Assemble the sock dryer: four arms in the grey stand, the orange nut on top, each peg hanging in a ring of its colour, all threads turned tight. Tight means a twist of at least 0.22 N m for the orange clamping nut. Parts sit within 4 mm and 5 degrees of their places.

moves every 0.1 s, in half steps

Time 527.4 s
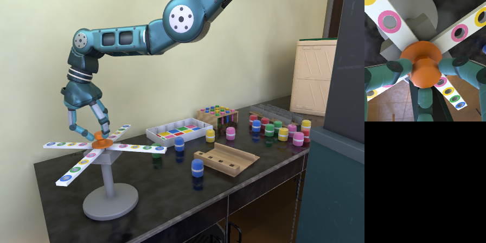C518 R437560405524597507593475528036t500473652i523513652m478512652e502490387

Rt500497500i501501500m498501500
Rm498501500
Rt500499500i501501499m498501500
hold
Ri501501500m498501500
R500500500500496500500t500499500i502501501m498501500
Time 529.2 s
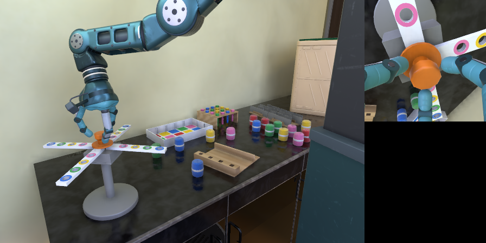C518 R438560406482596519434474571045t500469652i526515652m474515652e498486388

R500500503500384500500
R500500503500382500500
R500498503501384499500
R500500503501384499500
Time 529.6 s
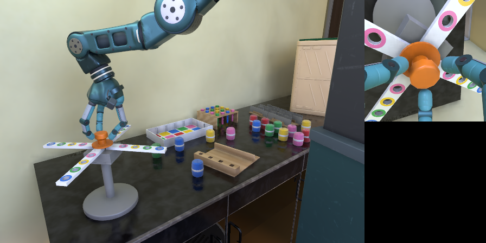C518 R438560406474596499404474498045t500469652i526515652m474515652e498485387

R499500501500384500500
R499500501500382500500
R499500501501382501500
R499500501501384501500
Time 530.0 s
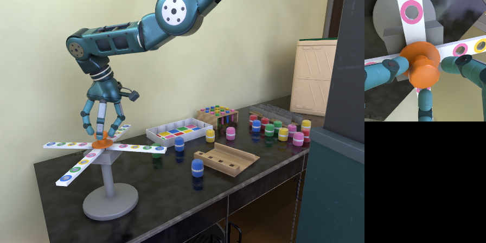C518 R438560406483596480438473426045t500469652i526515652m474515652e499487386

R497500500500384500500
R497500500500384500500
R497500500501386501500
R497500500501390501500
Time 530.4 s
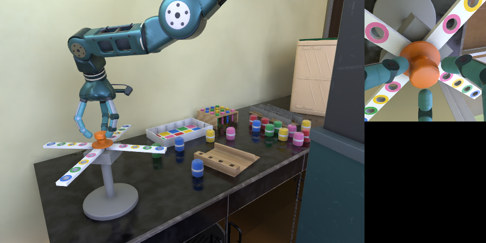C518 R438560406504596474513473404045t500469652i526515652m474515652e500489386

R499500499501406501500
R499500499500428500500
R500500500500460500500
hold
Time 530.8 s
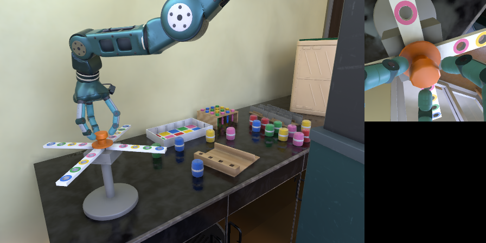C518 R437560406516596479560474424045t500469652i526515652m474515652e501489386

R501500501500498500500
hold
hold
Rt500501500i498499500m501499500
R501500499500504500500t500507500i493496500m506497500
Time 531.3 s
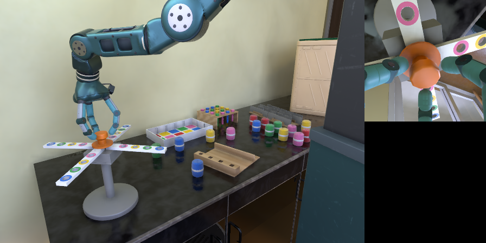C518 R437560406516597480560474425044t500469652i526515652m474515652e501489386

R501500499500522500500t500511500i490494500m509495500
R503500500500546500500t500511500m509495500
R503500500500570500500t500501499i497499498m501499499
R504502499500588500500t500505496i491495494m507496495
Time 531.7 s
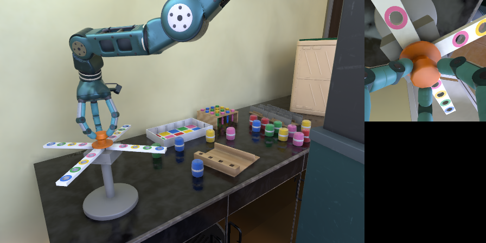C518 R437560406509597476536474410033t500474653i522512653m479512653e501489386

R506502497500598500500t500510494i485491491m513493492
R504500499499600499500t500507496i491495495m507496496
R504500499499600499500t500507497i492495496
R504498499499600499500t500508497i490494495m508495496
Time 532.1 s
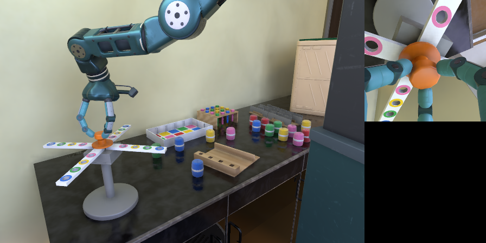C518 R438561406491596475468474409032t500474651i521512651m479512651e500488386

R504498496500600500500t500507498i492495496m507496497
R504498496500600500500
R504498496499600499500
R503498494499600499500t500508497i490494496m509495496
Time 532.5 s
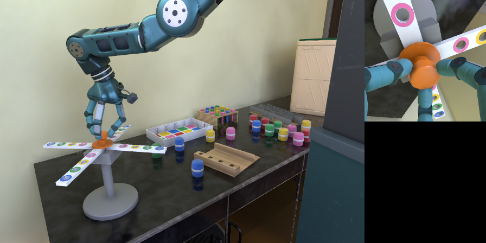C518 R438561406477596488415474453033t500474651i520512651m479512651e498487386

R503498494499600499500t500509497i489493495m511494496
R501498493499598501500t500511496i487492494m512493494
R500498494499600501500
R500498494499600501500t500510496i487492494m512492494
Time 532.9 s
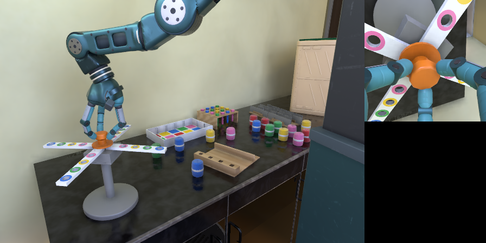C518 R438561406475596506406474521032t500475651i520512651m479512651e498486387

R500498494497600500500
R497498494499600501500
R497498494499600501500
R497498494499602501500
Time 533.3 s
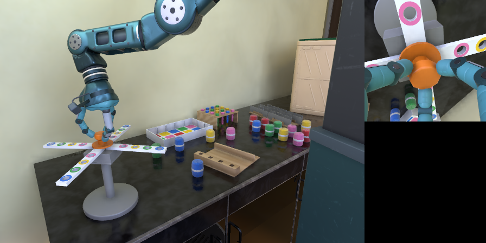C518 R438561406485597521443474578032t500475651i520512652m479512651e498486388

R496498496499602501500
R496500496500600503500
R496498499500600503500
R496498499500602503500
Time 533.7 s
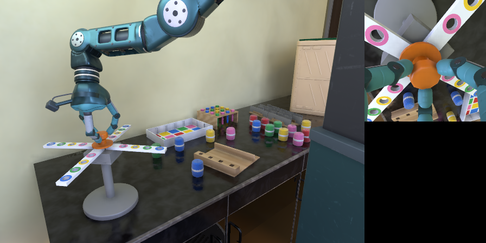C518 R438561406503597526509474596032t500475651i521512652m479512651e499487388

R496498499500602503500
R496498499500602503500
R496498501501600501500
R496498501501596501500
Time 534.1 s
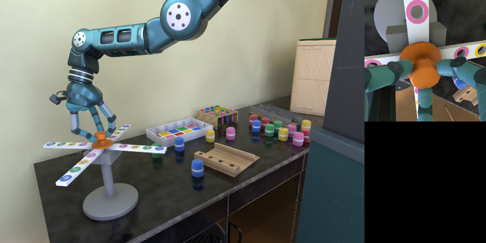C518 R438561406520597517571474565032t500475651i521512652m480512651e501489387

R497498500501582501500
R497498500500562503500t500507497i490493495m509495496
R499498499500534503500t500502499i496498499m503498499
R499498499501514501500t500499500i501500500m499500500
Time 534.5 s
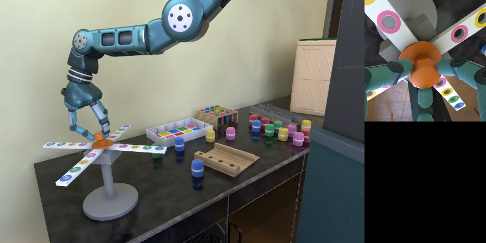C518 R438561406525597506592474528033t500474651i521512652m480512651e502490387

Rt500499500m499501500
Rt500498500i501501500m498501500
Rt500498500i501500499m497501500
hold
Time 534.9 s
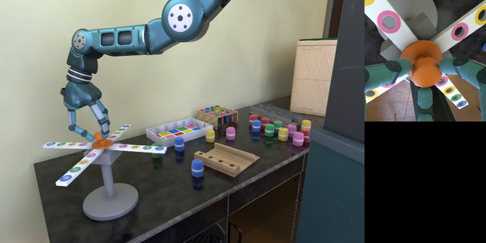C518 R437561405525597506593474526038t500472651i524514652m478513651e501490387

Ri500500499
R499500501501494501500
R500500500501474501500
R501500499500446500500i502501500m498501500
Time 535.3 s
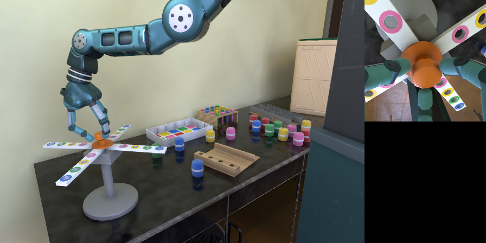C518 R437561405524597509591474533039t500471651i524514652m476514651e502490387

R501500499500418500500
R501500499500398500500t500499500
R504500499500386500500t500498501i501501501m499501501
R504498499500384500500m499501501
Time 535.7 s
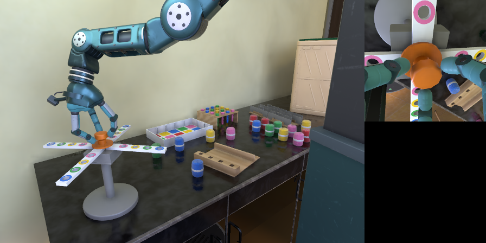C518 R438561405513597523548474583043t500471652i526515652m475515651e501489387

R503498500500384500500t500498501
R503500500500384500500m499501500
R503500500500382500500
R503500500500382500500
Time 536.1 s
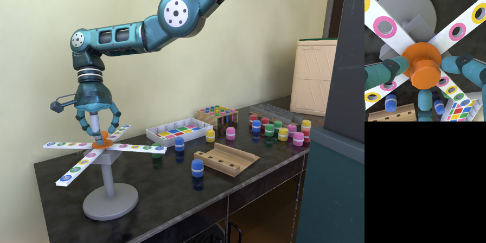C518 R438561405491596525470474592045t500469652i527515652m473515652e499487388

R503498503500384500500
R503498503500384500500
R500500503501384499500
R500500503501382499500
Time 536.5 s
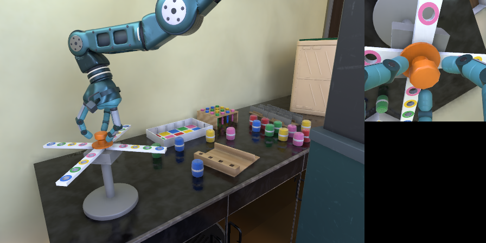C518 R438561406476596510411473538046t500469652i527515652m473516652e498486388

R500500503500382500500
R500500503500382500500
R499500501500384500500
R499500501501384499500
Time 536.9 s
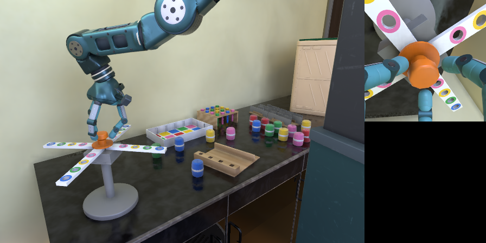C518 R438561406476596488413473459046t500469652i527515652m473516652e498486387

R499500501503382500500
R497500500501384501500
R497500500500384500500
R497500500500384500500
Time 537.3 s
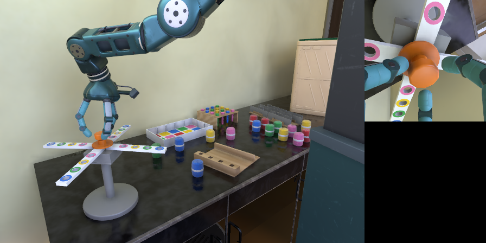C518 R437561406493596475473473407046t500469652i527515652m473516652e499487386

R497500500500384500500
R499500499501388501500
R499500499501404501500
R499500499501428501500
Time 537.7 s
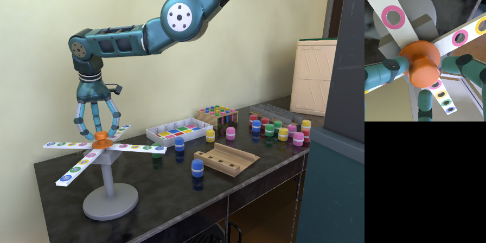C518 R437561406513597477547474416046t500469652i527515652m473516652e501489386

R500500500500460500500
R501500501
hold
hold
